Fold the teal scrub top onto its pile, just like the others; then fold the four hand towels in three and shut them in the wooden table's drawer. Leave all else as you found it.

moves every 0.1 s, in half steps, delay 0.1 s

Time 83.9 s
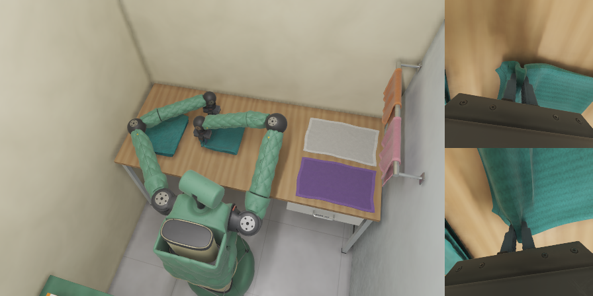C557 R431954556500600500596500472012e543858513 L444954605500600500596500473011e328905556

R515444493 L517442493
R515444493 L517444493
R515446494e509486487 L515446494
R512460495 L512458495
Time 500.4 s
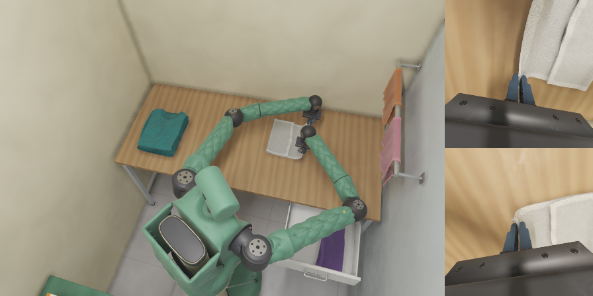C557 R582945527502600500405502530005e625888406 L599945581501600500404501530005e475889555

R418454528494498485500 L416454529494498485500
R414470528494498485500 L412470532495498484500
R411486529495498484500 L410484531493498483500e401516528
R417496527495500484500 L412496527493500483500
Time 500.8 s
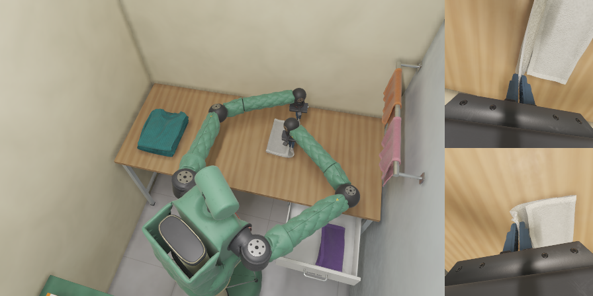C557 R563941533513599496405514528005e617882421 L580940588514599496405514528005e451890564

R415502526495500484500e441504582 L413502530495500484500
R416516525495498484500 L413516530494498485500
R420530525494498485500 L418528526494498485500
R434544521495498488500 L431544522495498488500
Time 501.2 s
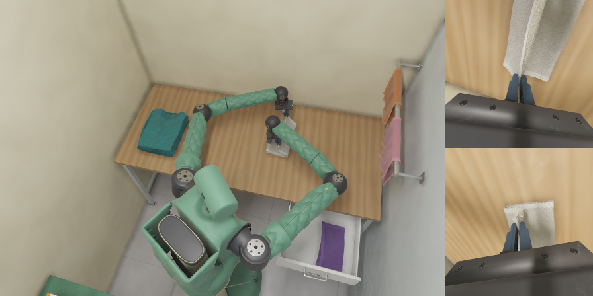C557 R547944539524597493407525527005e604882437 L563944594524597493407525527005e427894566

R451556514499500490500 L449554518499500490500
R468562508499500493500 L467562510499500493500e473530495
R482558504 L480560503498500495500
R491544500 L491544500
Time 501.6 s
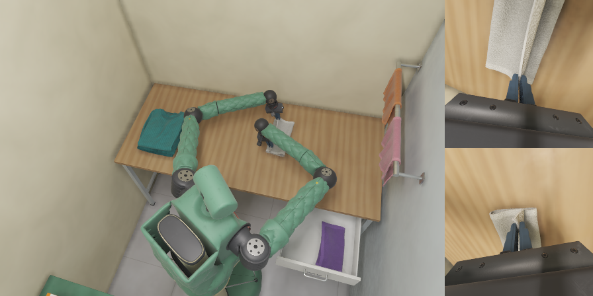C557 R539959541529595491408530526005e597887444 L554959597530595491408531526005e417900565

R494530499501498498500 L496526500
R496510498 L496510498
R497500496500500500500
hold
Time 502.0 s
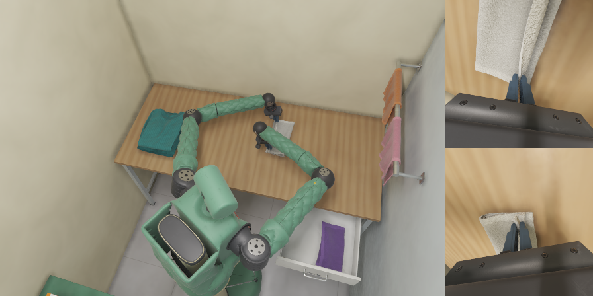C557 R538962542530595492408531526005e596889445 L554962597530595491409531526005e416902565

hold
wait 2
R502496496
R503496495
hold
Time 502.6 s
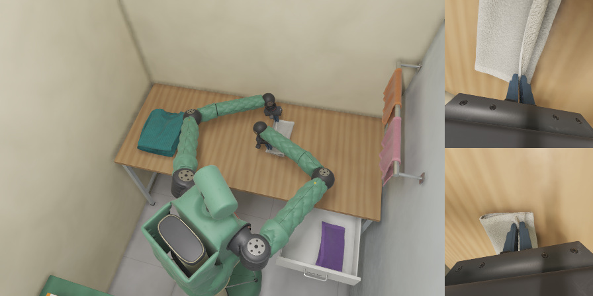C557 R538962541530595492408531526005e596889444 L554962597530595491409531526005e416902565

hold
hold
R488502500500500500507 L488502500500500500507
R473504503501500503527 L474504506501500503527
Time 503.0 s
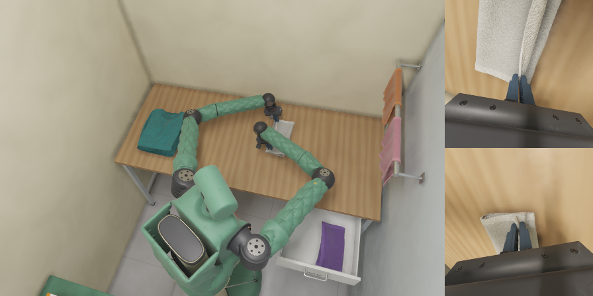C557 R537962542529595492408530526005e596889445 L552963597529595491408531526006e415902565

R456494510503500511500 L455492512503500511500
R452476513507500517540 L450474512507500517540
R478458506506500522524 L480456503508500523524
R511452497506500522500 L511452492508500523500
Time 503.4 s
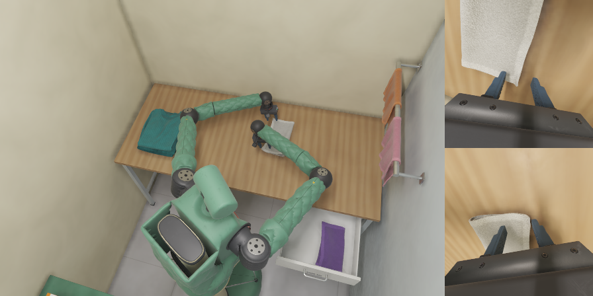C557 R530958544519598495406519527056e595891445 L545958599519598495406519527056e414898566

R521468495506500515500e519512478 L519466490506500515500
R508488498e499516497
hold
hold
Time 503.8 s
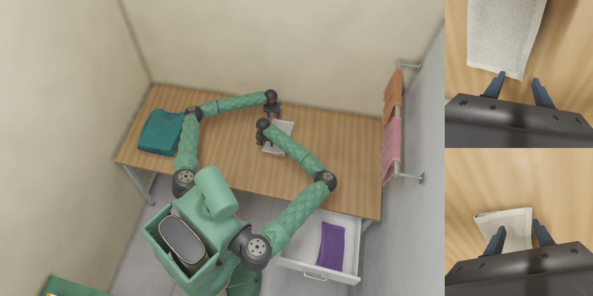C557 R532954544512599497404513527056e598892442 L547954599512599497405513527056e418896566

hold
hold
R504496493 L506494494
hold
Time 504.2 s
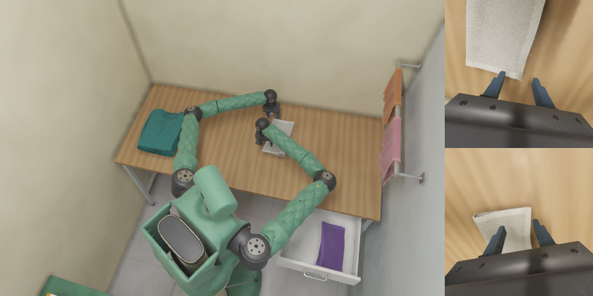C557 R533954543512599497404513527056e599892442 L548954599512599497405513527056e418896566

L502496496
L499498497
hold
hold
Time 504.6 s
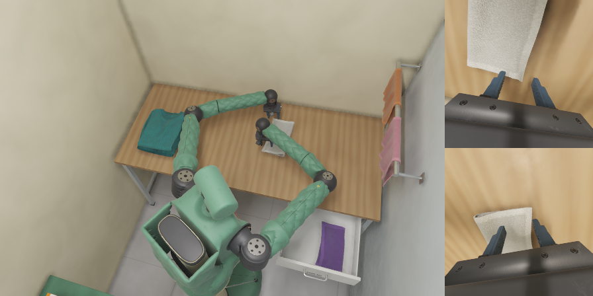C557 R532954544512599497404513527056e599892442 L548954599512599497405513527056e418896566

R501502498499500502504 L503502495e519502499
R503510499501500503513 L508510493
R504520500 L513520493
R504528500502500501507 L514526492
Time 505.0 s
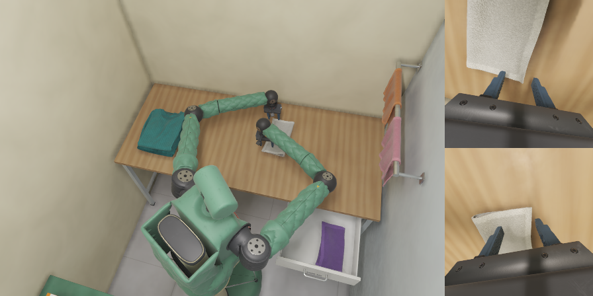C557 R533957544511599497404512527069e599893441 L549957598512599497405513527056e420896566

R500528500 L508528493
R499528497 L502526496
R499526497499500502500 L499524497500500500500
R501524498 L499522497
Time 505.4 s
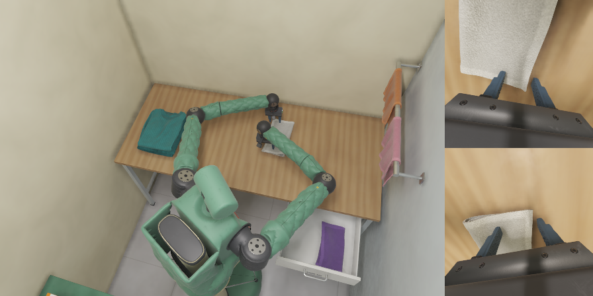C557 R533965544510599497404511527074e598897441 L550965597512599497405513527056e421899566

R501518498 L502518496
R499512497 L502514496
R499504497
hold
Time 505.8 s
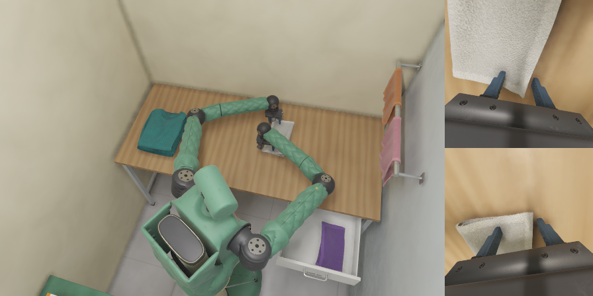C557 R533967544510599497404511527074e597898441 L551967597512599497405513527056e422901565

L499500497
hold
R500500496500500500492 L499498497499500502496
R503500495 L502498496
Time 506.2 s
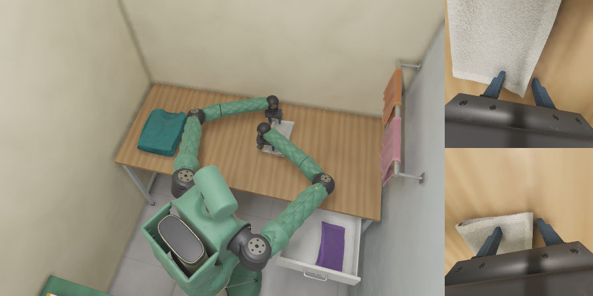C557 R533967544511599497404511527074e597898441 L551967597512599496405513527056e422901565

R506498497502500501484 L505498496502500501489
R507498495 L505498496
R507500495500500500490 L505500496500500500492
R507500495500500500490 L507500495
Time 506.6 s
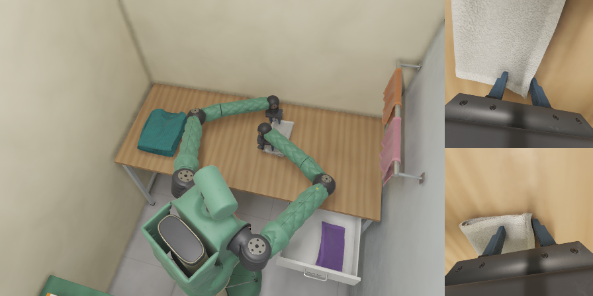C557 R535967544511599497404511527047e598898440 L552967597513599496405513527037e423901565

R507500495500500500492 L507500495499500502494
R508500493 L507500495
R507500495501500503492 L505500496502500501494
R507500495 L505500496
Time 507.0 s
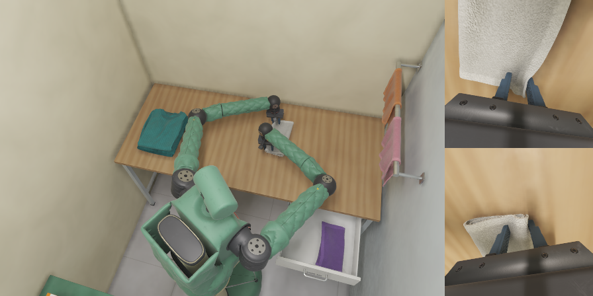C557 R537967544510599497404511527031e599898439 L553967597512599497405513527025e424901565

R507500495500500500492 L505502496500500500493
R508500493 L506500494
R508502493500500500490 L505502496501500503493
R510502494499500502490 L506502494
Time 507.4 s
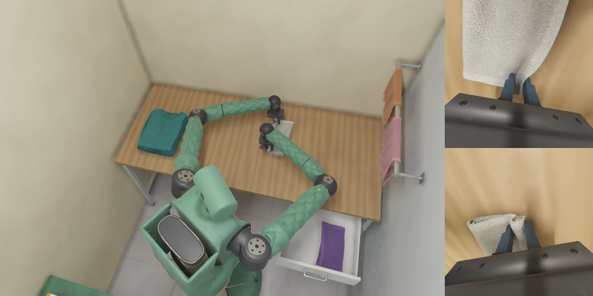C557 R538967543511599497404511527015e600898438 L554967596512599497405513527013e426901565

R508502493499500502492 L505502496500500500493
R508502493500500500493 L506502497500500500494
R507502495500500500494 L505504496
R510502494500500500494 L507504495
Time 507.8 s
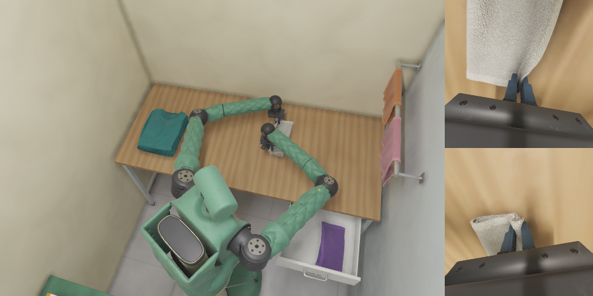C557 R540967543510599497404511527012e601898438 L555967596512599497404513527009e426902565

R510502494500500500494 L507502495
R507502495500500500495
R503502495500502500495
R500502496500502500495
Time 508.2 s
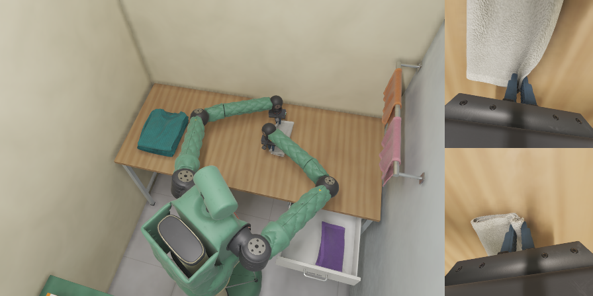C557 R541967542511599497404511527011e602897437 L556967596512599497404512527009e427902565

R500502496
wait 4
R502496496 L499496497
R503488495 L499488497e518496501
R504472493501500503500 L504474497501500503500
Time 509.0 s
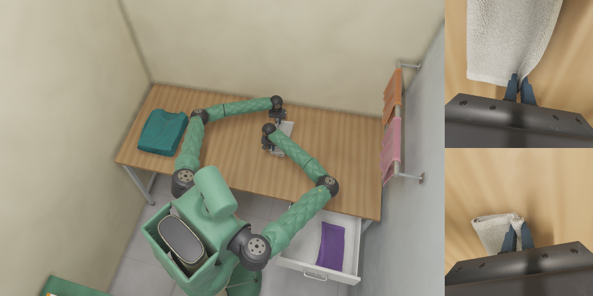C557 R541966542511599497404511527011e602897437 L556966596512599496404512527009e427901565

R506456494 L507456495503500504500
R511444492501500503500 L509444491503500504500
R514440492 L511438492502500505500
R521434491501500503500e508488493 L518432492
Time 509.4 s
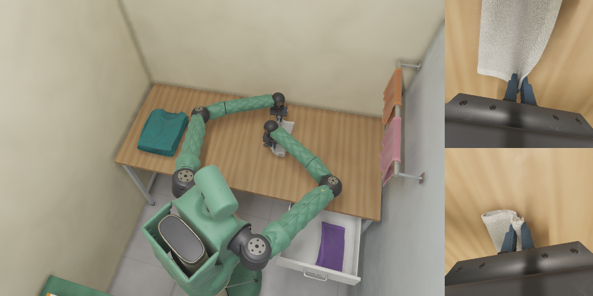C557 R544956541509600497404509527011e605892435 L558956595509600498404509527009e430896566

R527428488502500505500e515486485 L528426490503500504500
R535428482 L535426485502500505500
R539430478501500503500 L540428481502500505500
R540432472501500503500 L541432475e565472494
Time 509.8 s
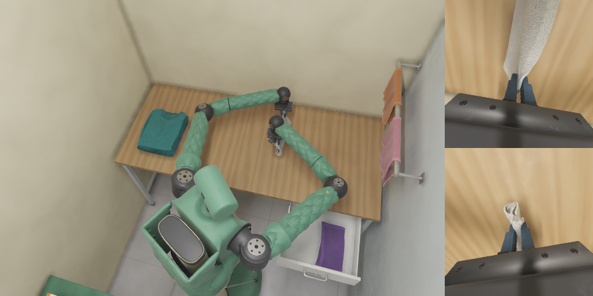C557 R551941539506600498404506527010e611886429 L566941593506600498404506527009e438890566

R543436464500500504500 L542436466501500503500
R541444454 L543442455
R541450450501500503500 L541450450501500503500
R530464457 L530464457
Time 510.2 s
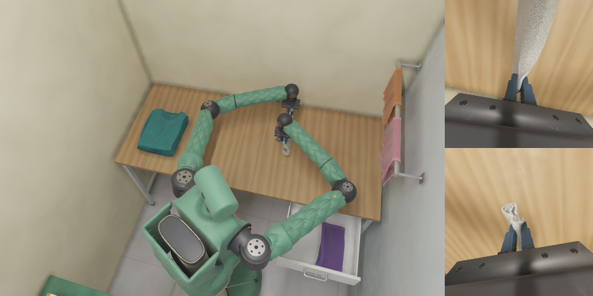C557 R560929530504600499404504527010e618880420 L575929584504600498404504527009e448884565

R518478471 L521476470
R506490485 L507490488
L500496496
hold
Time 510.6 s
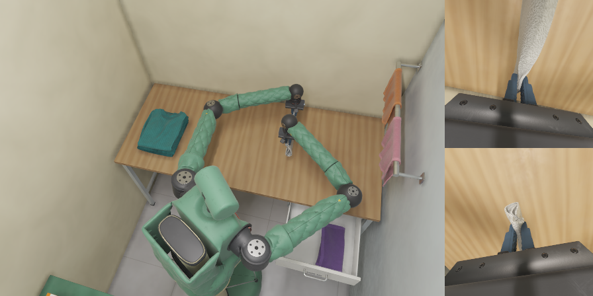C557 R563926527504600499404504527010e620879416 L578926581504600498404504527009e450884565

R499496497
hold
hold
L499496497
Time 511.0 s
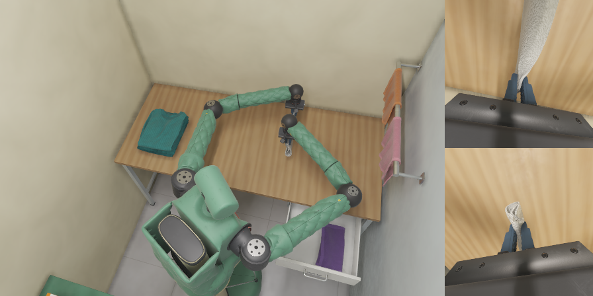C557 R563926527504600499404504527010e621879416 L578926581504600499404504527009e450884565

R496498498 L498496499
hold
hold
R500496496 L499496497
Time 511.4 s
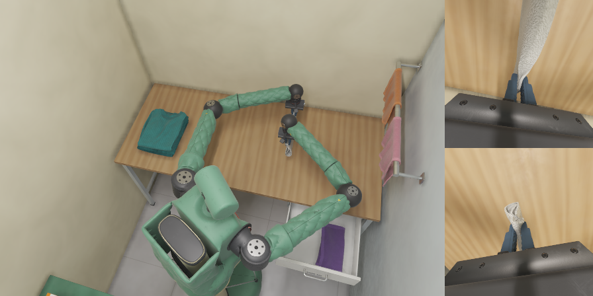C557 R562926527504600499404504527010e620879416 L578926581504600498404504527009e450884565

hold
hold
hold
hold
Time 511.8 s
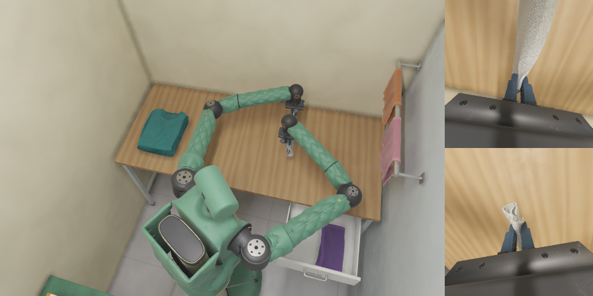C557 R563926527504600499404504527010e620879416 L578926581504600498404504527009e450884565

hold
B493498500
B479495499
B465492499
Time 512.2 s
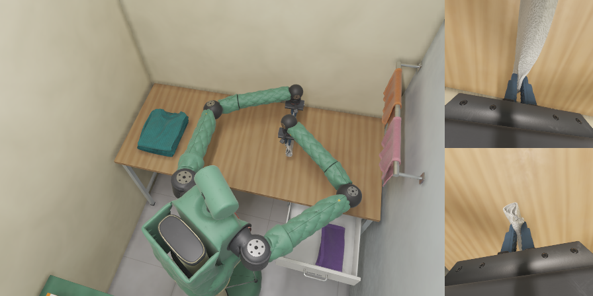C557 R561927525503600498404504527010e619879413 L576928579503600498404504527009e448883561

B457491498
B459492497
B469494497
B486497499
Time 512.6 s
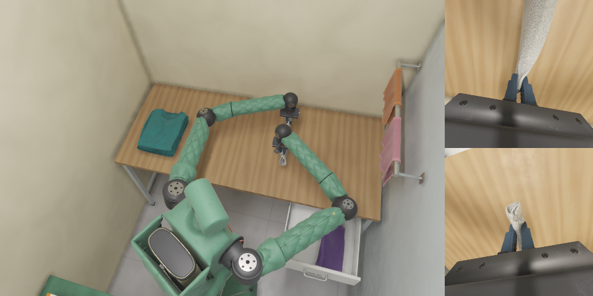C557 R551924506504600500404504527010e610878397 L566923560504600500404504528009e440883548

hold
hold
hold
hold
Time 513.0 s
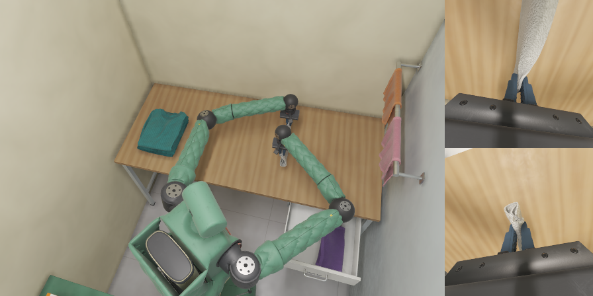C557 R553928510503600498404504527010e609879398 L568929565503600498404504527009e440884547

hold
hold
hold
hold
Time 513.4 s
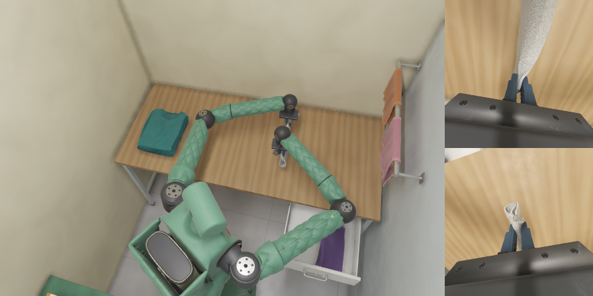C557 R552925507504600499404504527010e609879397 L567925562504600499404504528009e440883547

hold
L499496497
hold
hold
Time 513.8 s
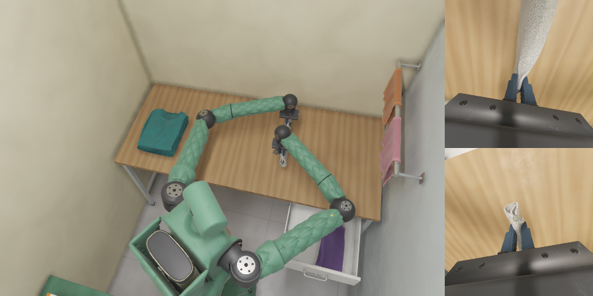C557 R552926509504600499404504527010e609879398 L567926563504600498404504527009e439884547

hold
hold
R501498498
hold
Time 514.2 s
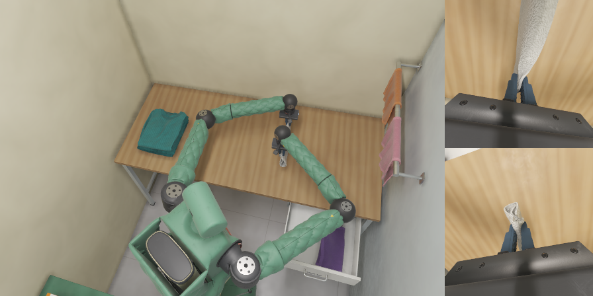C557 R552926508504600499404504527010e609879398 L567926563504600499404504527009e439884547

hold
hold
L499496497
hold
hold
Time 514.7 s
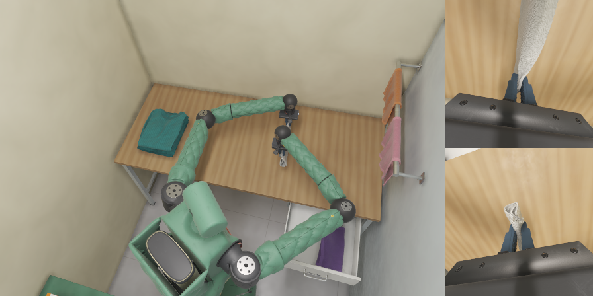C557 R552926508504600499404504527010e609879397 L567926563504600499404504527009e439884547

R501496494 L503496495
R503496490 L505496491
R509494484 L509494484
R512494479500502500500 L512492477
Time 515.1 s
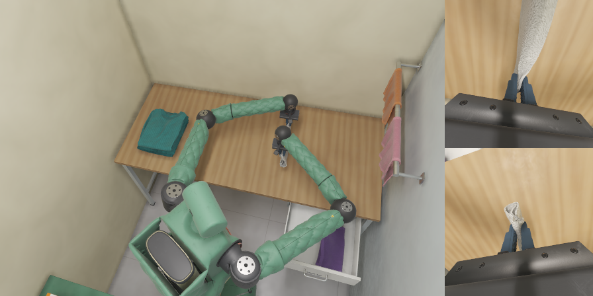C557 R553926507504600499404504527010e610879396 L568926561504600498404504527009e441884547

R516494470 L518492471
R522492464 L523492467
R527492455501502503500 L526492457
R531492448499504502500 L531492448
